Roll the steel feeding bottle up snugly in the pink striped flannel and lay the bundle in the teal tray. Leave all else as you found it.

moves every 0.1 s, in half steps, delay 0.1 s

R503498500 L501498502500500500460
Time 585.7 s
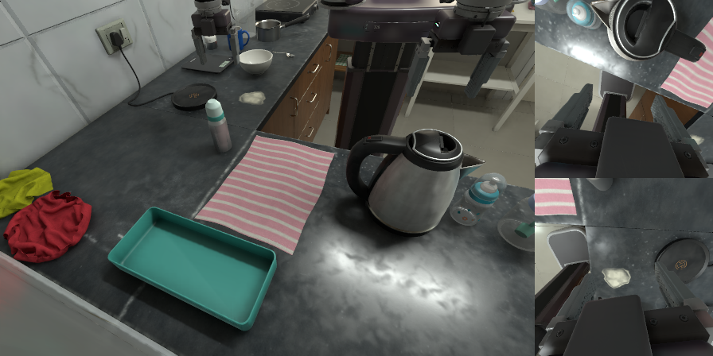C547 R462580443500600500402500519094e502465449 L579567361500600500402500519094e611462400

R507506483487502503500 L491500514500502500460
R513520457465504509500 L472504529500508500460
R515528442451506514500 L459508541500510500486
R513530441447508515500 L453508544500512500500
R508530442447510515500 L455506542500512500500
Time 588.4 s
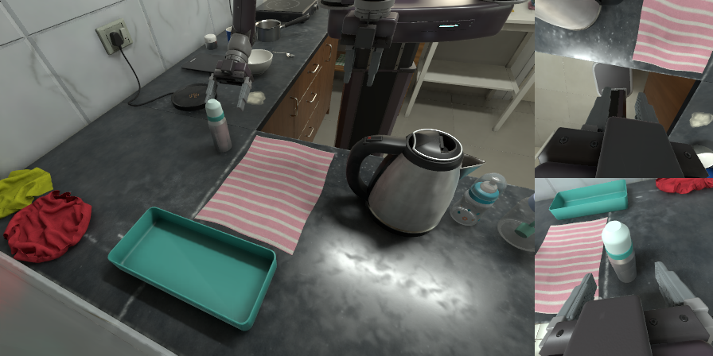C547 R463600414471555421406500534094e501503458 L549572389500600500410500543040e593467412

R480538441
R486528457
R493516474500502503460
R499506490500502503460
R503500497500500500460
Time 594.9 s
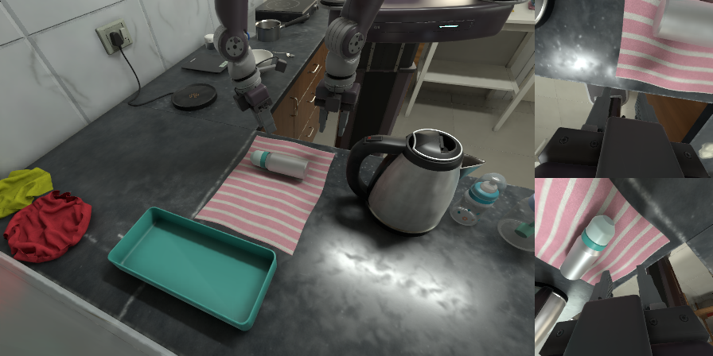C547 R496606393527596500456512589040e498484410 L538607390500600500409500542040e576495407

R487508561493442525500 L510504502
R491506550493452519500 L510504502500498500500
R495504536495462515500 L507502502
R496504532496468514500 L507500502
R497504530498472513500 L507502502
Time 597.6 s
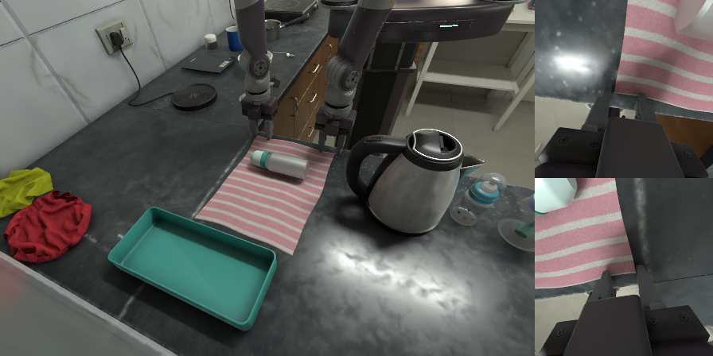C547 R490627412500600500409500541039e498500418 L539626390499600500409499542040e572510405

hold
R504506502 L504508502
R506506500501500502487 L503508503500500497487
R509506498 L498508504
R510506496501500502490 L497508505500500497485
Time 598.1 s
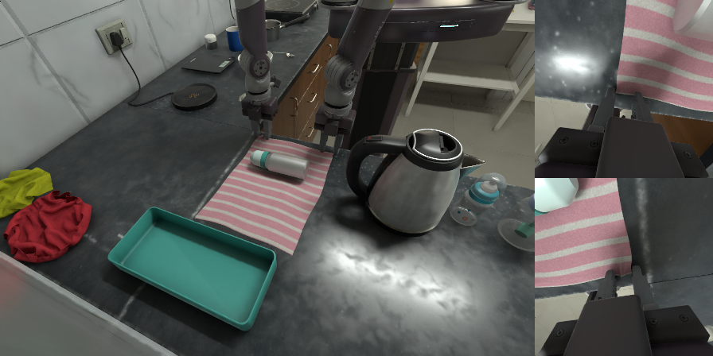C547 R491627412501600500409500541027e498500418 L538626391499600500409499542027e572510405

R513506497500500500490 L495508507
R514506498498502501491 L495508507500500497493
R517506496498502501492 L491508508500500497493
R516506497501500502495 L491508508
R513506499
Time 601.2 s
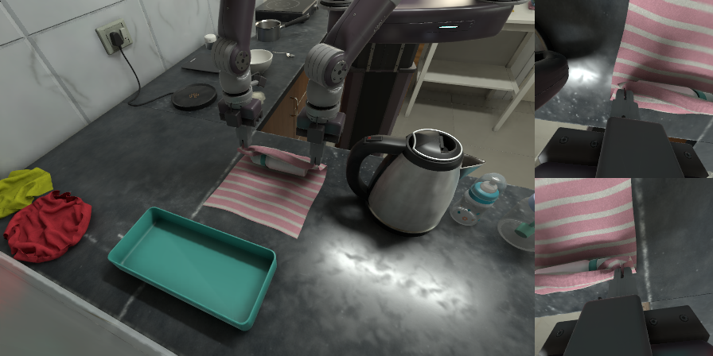C547 R480612383500600500409500542003e504493409 L523611364498600495409500542002e575517397

R499502493 L499504493
hold
R501498502
R503496503 L503496503
R508468503500504500500 L503460503
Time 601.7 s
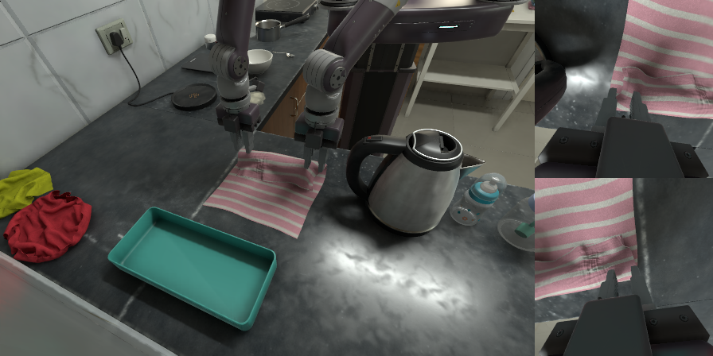C547 R479613381500600500409500542024e504495407 L522612362497600494409500542024e575520396

R518428505500508500500 L502408506
R547430512500522500500 L520382514
R584466520500536500520e511430464 L548384527e512434508
R603496521500546500500 L573398535
R621514527502552499500 L598406542
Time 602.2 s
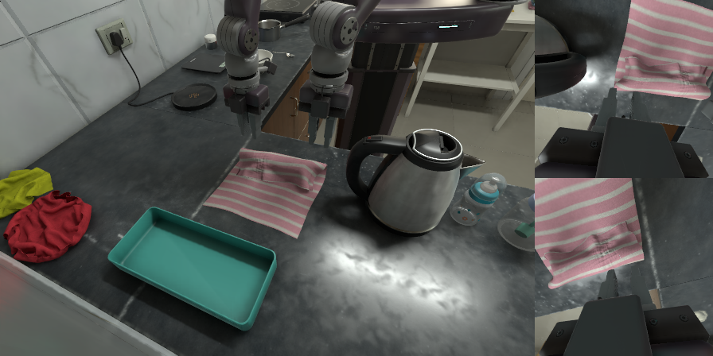C547 R485602382500600500414500551024e509482408 L524594363497600494409500542024e579501399

R620516528499550498500 L616424545
R612512528499548498500 L620446544
R610512526499548498500 L622464540
R606514524500548500500 L624480535
R575510517502534499500e548506476 L625488531
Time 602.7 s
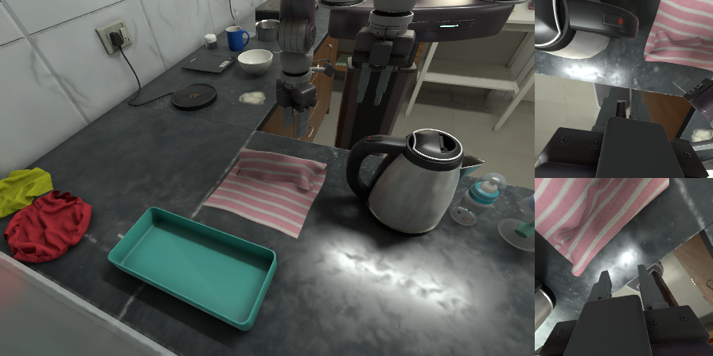C547 R517605389500600499448500586044e521478398 L554574374496600493409499542024e600474408

R532500504 L630490530
R506498500499504498500 L628490531
R501500504 L627492533
R501498504500500500500 L590494525
L542496511
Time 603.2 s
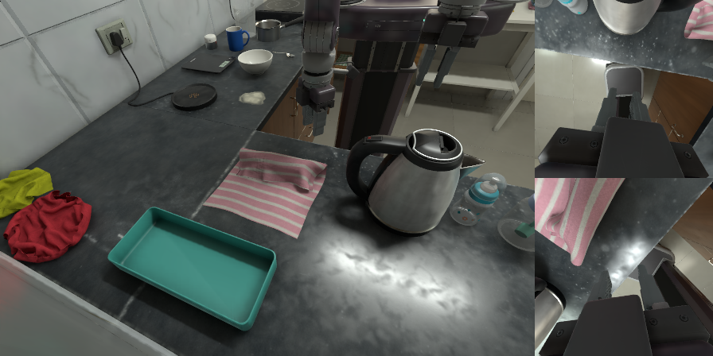C547 R526607391500600500462500593044e527479396 L587572381496600493409499542024e620462416

L511500504
hold
hold
hold
hold
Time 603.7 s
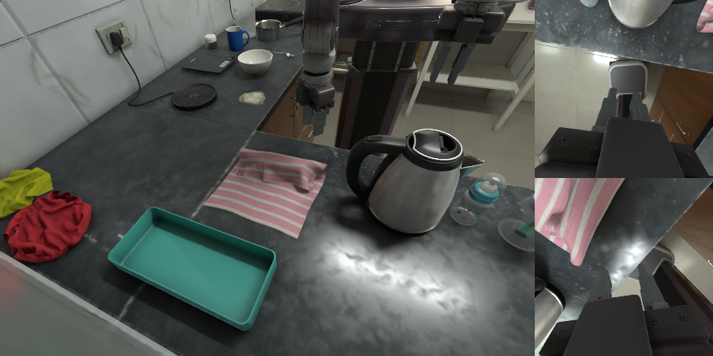C547 R526607391500600500462500593044e527479396 L592572382497600494409500542024e623460417

hold
hold
L501500502
B505496499
B515486496
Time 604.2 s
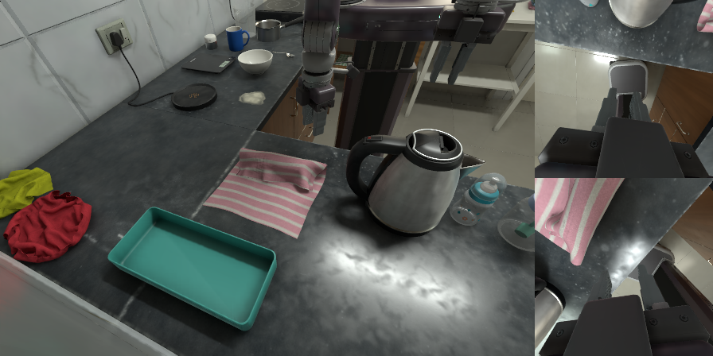C547 R526606391500600500462500593044e528479396 L592572382497600494409500542024e623461417

B526476492
B532470490
B532470490
B526475492
R507496505 B514487496
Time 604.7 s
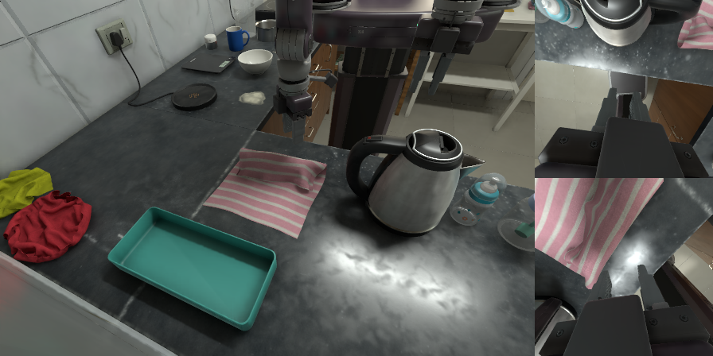C547 R509607382500600500465500594044e512479387 L575572372497600494410500544024e607461406

hold
hold
hold
hold
hold
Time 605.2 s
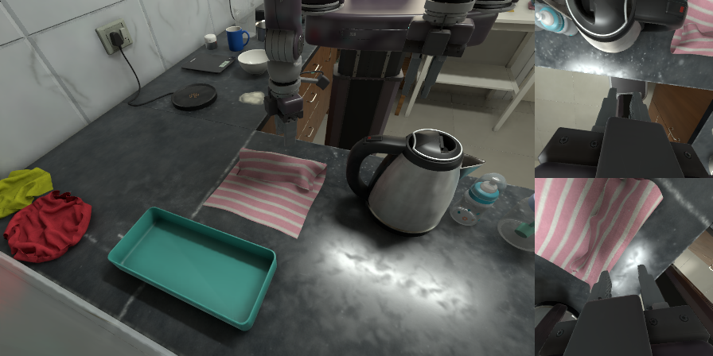C547 R507606381500600500465500594044e508479385 L572572371496600494411500545024e604460404

hold
hold
hold
hold
R509508478
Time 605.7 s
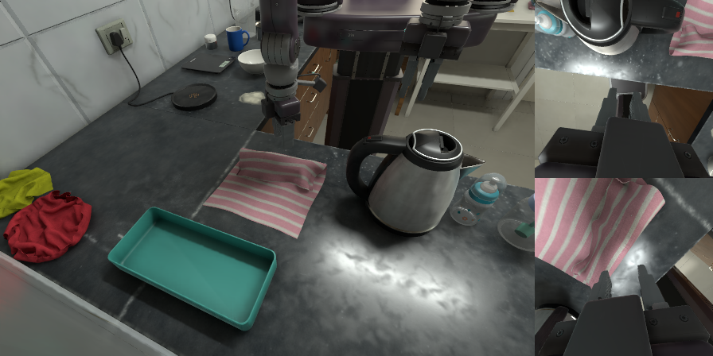C547 R505607380500600500465500594044e507479385 L571572369497600494411500545024e603461403

R514518454
R516528452
R514532462
R509528478
R504518493
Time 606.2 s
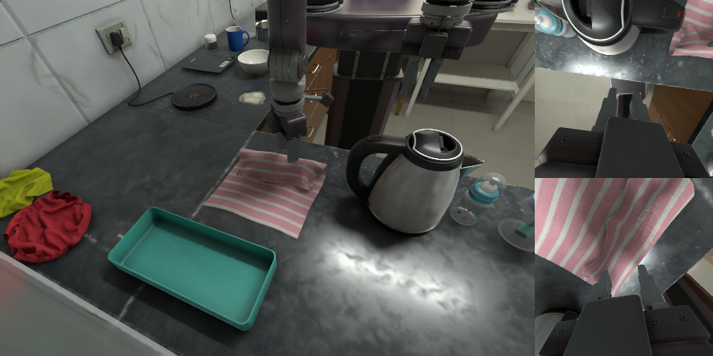C547 R509612371500600501465500594044e511485379 L571572369497600494411500545024e603461403

R500508500
hold
hold
hold
hold
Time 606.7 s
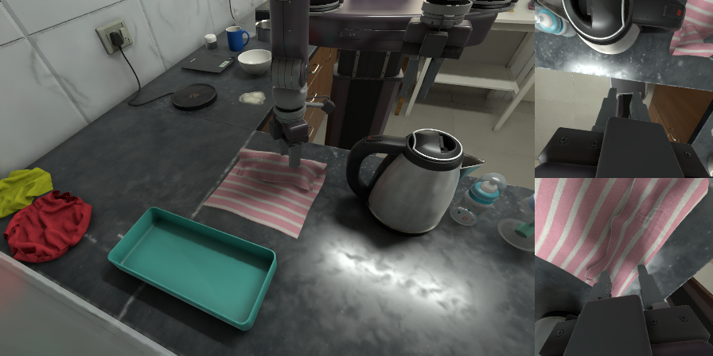C547 R509615370500600500465500594044e511487378 L571572370497600494411500545024e603461403

hold
hold
hold
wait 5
R511504523
R520506542
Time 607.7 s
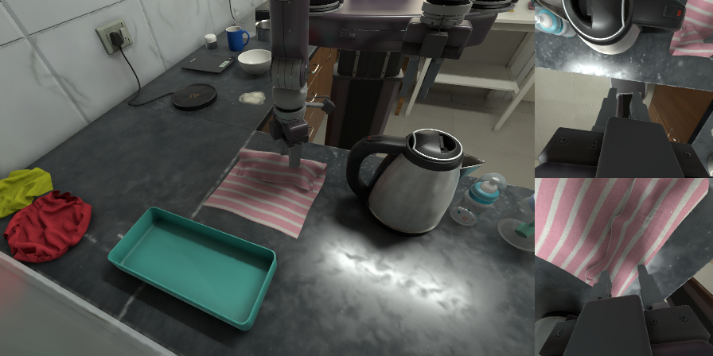C547 R509615370500600500465500594044e511487378 L571572370497600494411500545024e603461403

R522506547
R518508540
R508508514
R493508487
R484508465
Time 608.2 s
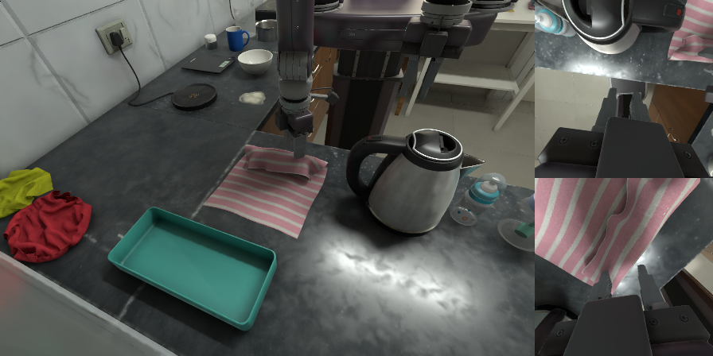C547 R512614377500600499465501594043e512487379 L571572370497600494411500545024e603461403

R479508454
R480506461
R485502473
R492488486
R499472499
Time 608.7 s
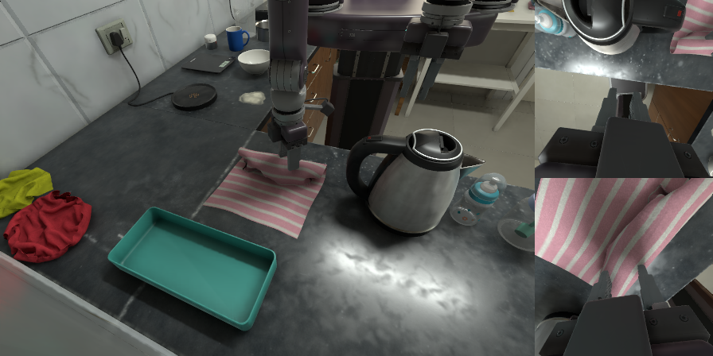C547 R508614368500600500465500594043e511488378 L571572369497600494411500545024e603461403

R507472516
R515482530
R516500535
R517514533
R511524520
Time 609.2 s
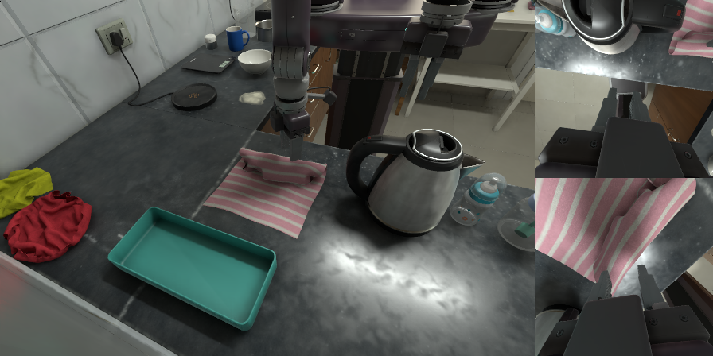C547 R510611373500600500465500594044e512483380 L571572370497600494411500545024e603461403

R504526507
R500518503
hold
hold
R501508504
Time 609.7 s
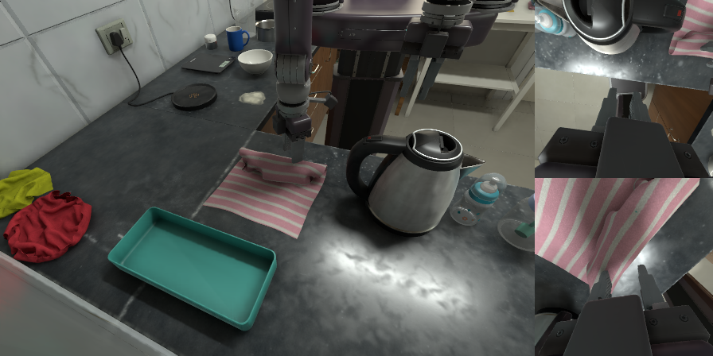C547 R511614374500600499465501594044e512487379 L571572370497600494411500545024e603461403

hold
R499506501
R495506491
R488506476
R479506460e489510485 Le501500501
R472506444
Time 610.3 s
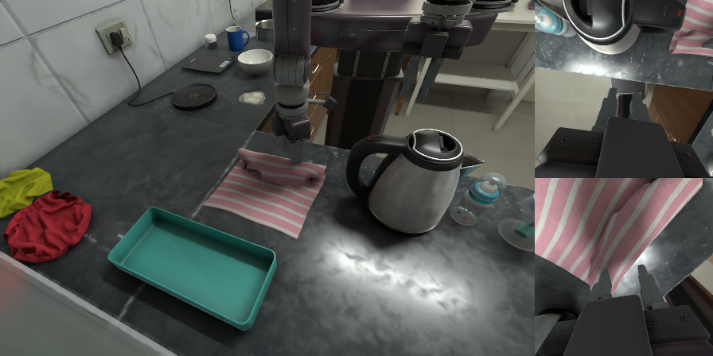C547 R510614373500600499465501594044e512487379 L571572370497600494411500545024e603461403

R470506435
R466504434
R465504434
R470506438
R475506450
